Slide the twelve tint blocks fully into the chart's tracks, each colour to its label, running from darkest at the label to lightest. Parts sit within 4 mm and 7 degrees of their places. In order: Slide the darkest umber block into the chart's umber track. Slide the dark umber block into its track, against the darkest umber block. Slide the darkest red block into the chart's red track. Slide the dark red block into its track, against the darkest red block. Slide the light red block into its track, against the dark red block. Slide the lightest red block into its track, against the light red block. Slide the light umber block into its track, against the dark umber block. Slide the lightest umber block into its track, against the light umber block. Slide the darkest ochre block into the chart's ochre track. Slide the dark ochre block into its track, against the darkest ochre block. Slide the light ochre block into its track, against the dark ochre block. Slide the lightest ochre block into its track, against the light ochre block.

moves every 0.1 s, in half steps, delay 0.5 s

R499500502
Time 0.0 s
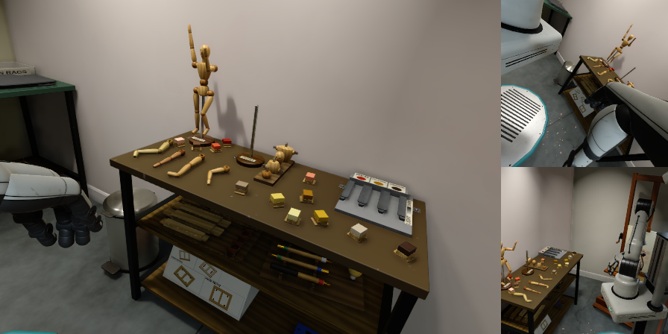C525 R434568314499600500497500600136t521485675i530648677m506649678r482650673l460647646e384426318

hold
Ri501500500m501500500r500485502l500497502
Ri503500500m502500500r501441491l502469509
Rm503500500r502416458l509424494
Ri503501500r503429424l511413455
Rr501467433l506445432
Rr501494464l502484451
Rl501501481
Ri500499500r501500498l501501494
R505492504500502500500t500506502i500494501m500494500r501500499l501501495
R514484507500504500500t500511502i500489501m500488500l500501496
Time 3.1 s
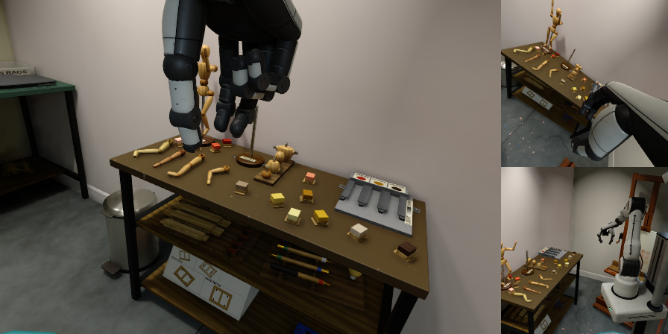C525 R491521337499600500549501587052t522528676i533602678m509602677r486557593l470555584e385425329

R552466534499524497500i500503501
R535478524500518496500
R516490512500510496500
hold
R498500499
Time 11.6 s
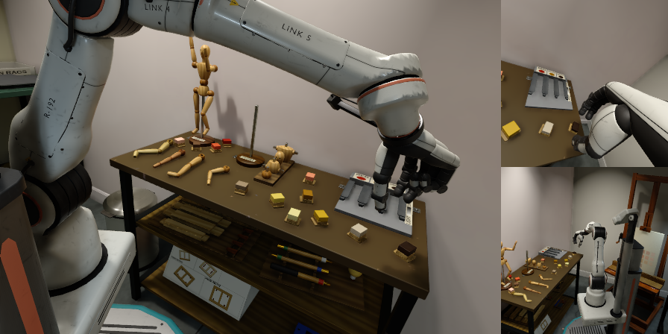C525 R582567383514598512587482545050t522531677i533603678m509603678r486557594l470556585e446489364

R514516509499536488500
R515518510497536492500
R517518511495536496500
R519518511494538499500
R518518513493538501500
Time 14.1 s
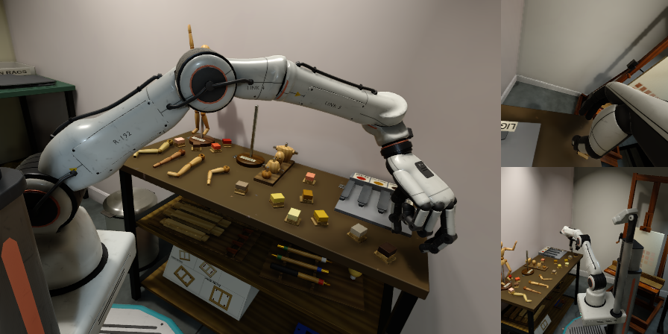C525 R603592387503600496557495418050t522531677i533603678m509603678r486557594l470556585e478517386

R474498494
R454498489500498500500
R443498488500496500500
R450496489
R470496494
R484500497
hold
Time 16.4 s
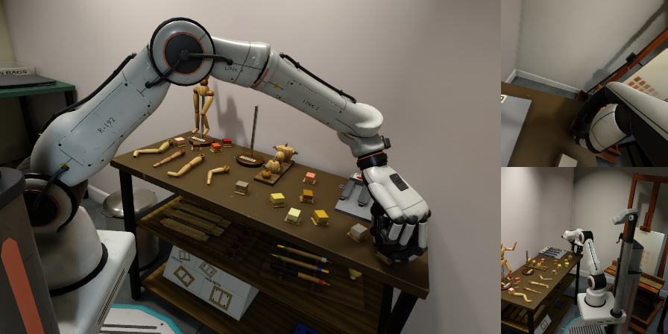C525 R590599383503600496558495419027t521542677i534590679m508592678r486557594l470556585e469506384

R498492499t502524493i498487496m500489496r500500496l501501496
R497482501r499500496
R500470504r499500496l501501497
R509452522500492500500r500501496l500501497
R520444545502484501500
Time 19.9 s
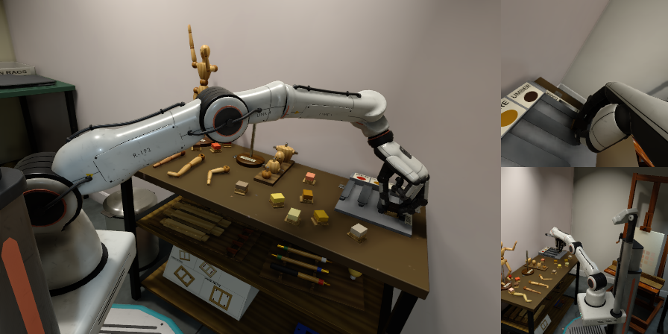C525 R614597428504600497585495448022t521545677i534587678m509589678r485561580l469559572e485536401

Rt500499500i500501500m500501500
R498500499t500499500i500502500m500502500
R498498499t500498500i500502500m500502500
R498494499t500498500i500502500m500503500
R498482499t500492500i500508500m500508500r500497504l501498504
R498470499t500488500i500513500m500512500r501496505l500498504
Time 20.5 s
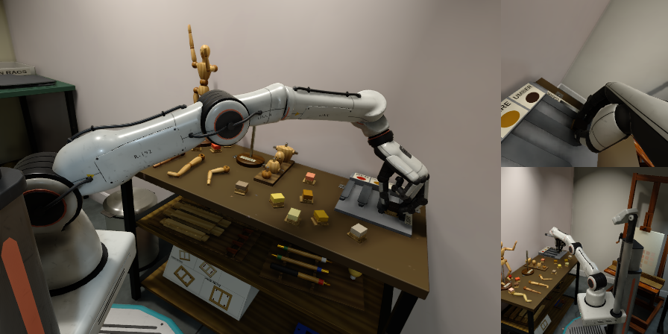C525 R614597429504600498586495448024t521543677i534588679m509589678r485561580l469559572e486537401

R496462498t500488500i500513500m500512500r500497510l501497508
R496466498m500507500l501498507
R498478499i499503499r500499505l501500505
R498494499r500500503l501500502
Rr500500503l500500503
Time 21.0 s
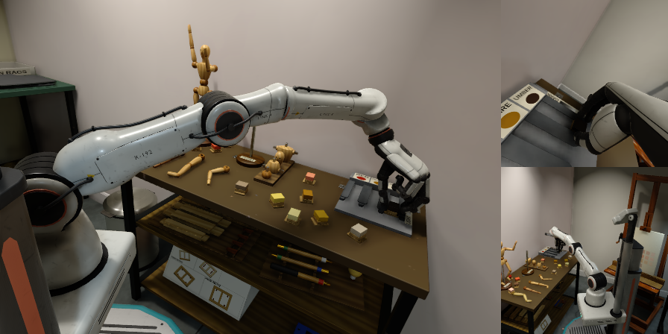C525 R614595429504600498586495448036t521538677i534595679m509596678r486559582l469558574e486538401

hold
Rr500500502l500500502
hold
hold
R498496499
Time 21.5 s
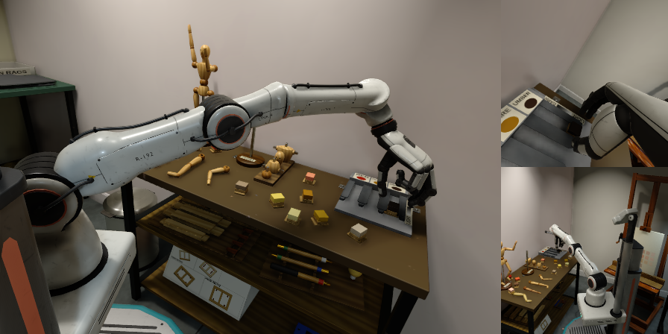C525 R614590429504600498586495448056t521528677i533605678m509605678r486557591l470556582e487540402

hold
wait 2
Rt500499500i500502501m500499499
Rt500490502i498513503m499486492
Rt500475502i494528502m498468471
Rt500466500i492531500m499460445
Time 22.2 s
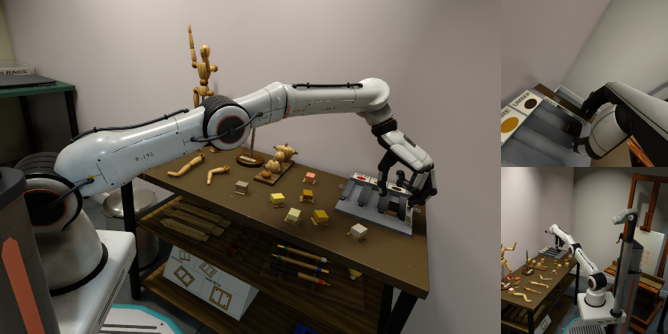C525 R614589429504600498586495448056t521528677i533605678m509605678r486557594l469556585e487540402

Rt501472498i492525497m501473439
Rt501480496i494516496m502490461
Rt500490497
Rm500500495
hold
Rt500502501i500499500
R494496499t500512502i499494502
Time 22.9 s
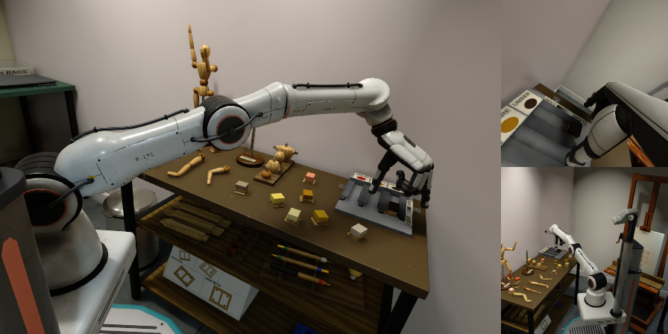C525 R614589429504600498586495448086t521494678i525640679m508563623r486557594l469556585e487540402

R488490501t500517501i499489501
R476486508501498498500i499490500
R462490515501494498500t500510499i500490499
R449490518503494499500t500510500i500490500
R435490524504492497500t500514500i500488500
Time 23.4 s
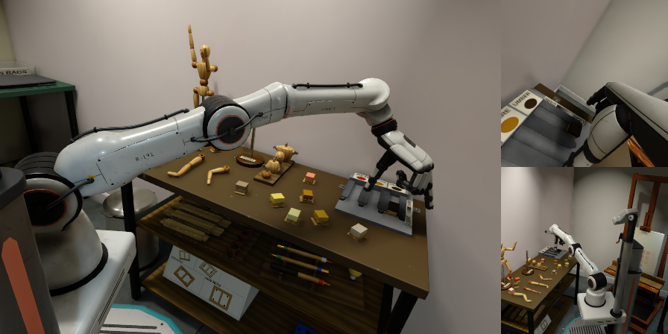C525 R614589429504600498586495448098t521485675i522647677m509562605r486557594l469556585e487540402

R423492530504492497500t500514500i500487500
R413492533504490500500t500512500i500489500
R406494534504488500500t500510500i500488500
R399492538504488500500t500509500i500488500
R397492539504488500500t500509500i500488500
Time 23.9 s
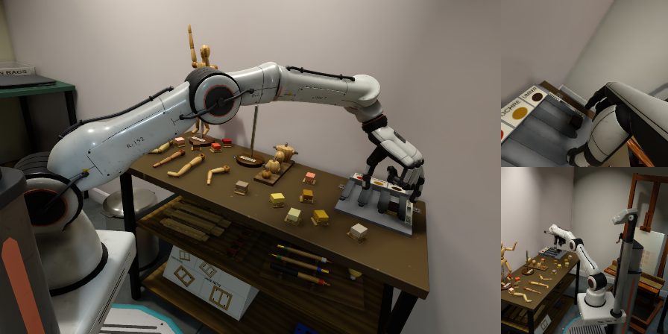C525 R607587432505600499587495451069t522505676i521630678m509562605r486557594l469556585e479524400

R399492540504488500500t500499500i500498500
R399492540504488500500t500507499i501491499m500500497r500500498l501500498
R401492539505488503500t500501500i500497500m500500501r500500501l501500500
R399494538505488503500t500504500m500500501r500500501
R401494539505488503500t500505500i500495500m500500501r500501500l501500500
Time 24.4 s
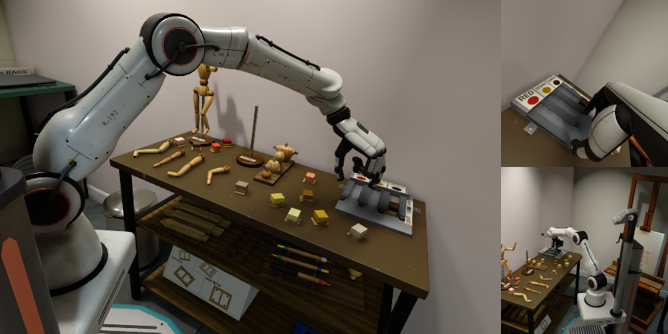C525 R584586442508600503592494460041t522524676i521610678m509562605r486557594l469556585e459502397

R400494541504488502500t500501500i499500500m500500501r500501500l500500501
R402494542504486502500i500501500r499500500
R401496543505486503500r500500501
R404498542505488503500i500501500
R403500544505488503500
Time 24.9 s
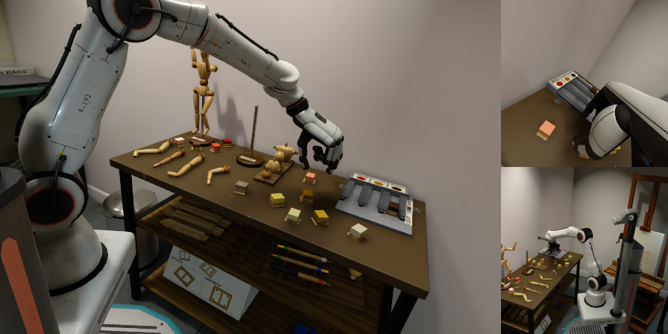C525 R557584454509599509595494471031t522530676i522602678m509562605r486557594l470556584e441491392

R404500547505486503500
R406502548505486503500
R405504550505486503500
R406506552505486503500
R409508554505488504500
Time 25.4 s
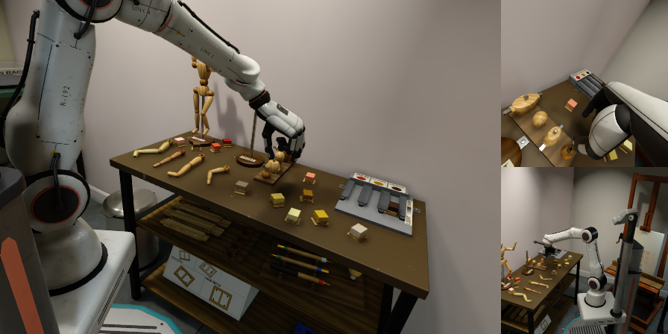C525 R531583466508599515598494482030t521531676i522602678m509562606r486557594l470556585e427486386

R409508556505486504500
R410512557505486504500
R414512558505488504500
R415512561503488504500
R417512562503486504500
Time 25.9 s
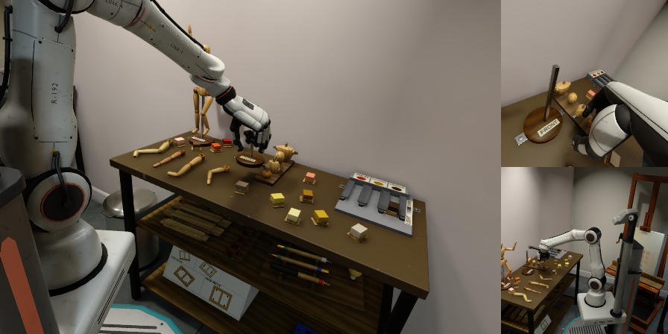C525 R505584480506598520600495494030t521531676i522602678m509562606r486558594l470556585e419484382

R415514566505486504500
R418514565505488504500
R423512563503488504500
R427516560503488504500
R444516546503490504500
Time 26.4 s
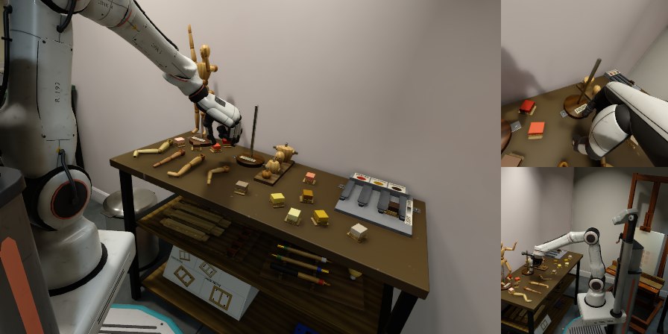C525 R481587496502597524600497505030t522531676i522602678m509562606r486558594l470556585e417484385

R466514530
R484510515
R495504506501498503500
hold
R501498498
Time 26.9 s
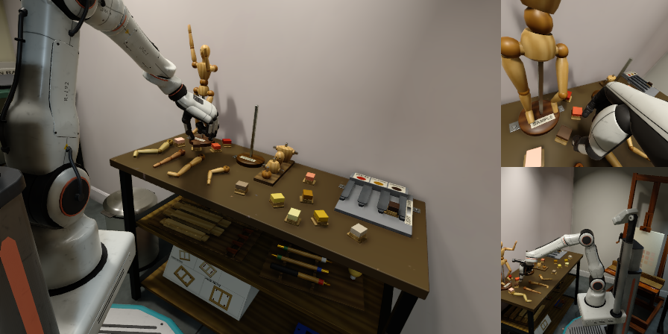C525 R459591514497597526599498516030t522531676i522602678m509562606r486558594l470556585e415486394

hold
hold
hold
hold
hold
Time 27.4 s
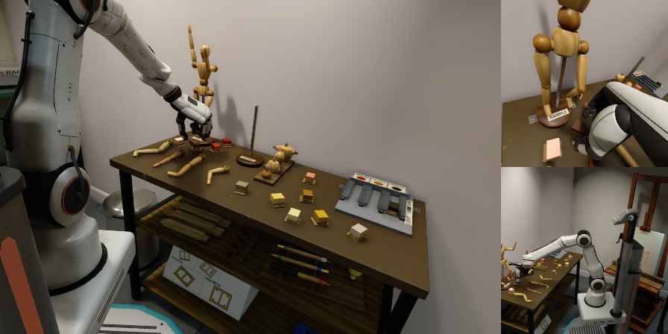C525 R454593518495596526598500519030t522531676i522602678m509562606r486558594l470556585e414488398

R503498499
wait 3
R504506500t500504500i500495500
R510516503502502501500
R510522503i500495500
R506522501t500503501i500495500
R502516501i499495500
